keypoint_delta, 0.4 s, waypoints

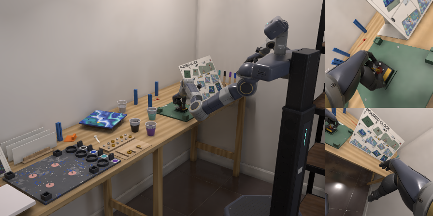R 598 672 2407, 0 100 0, -69 0 72, 96, tips 15 -12 123, 21 106 124, 4 106 125, -13 107 122, -28 104 102. L 126 907 2318, 0 100 0, 41 0 -91, 16, tips 17 -25 107, 18 -67 108, 6 -44 64, -10 -42 57, -22 -41 52. Base. Camera 934, 0 36 93, 100 0 0

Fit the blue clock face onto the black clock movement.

R500500500t500500500 L502433471501501502499501501t500499500i499499500m500501506r500501504l501502503 B500500500
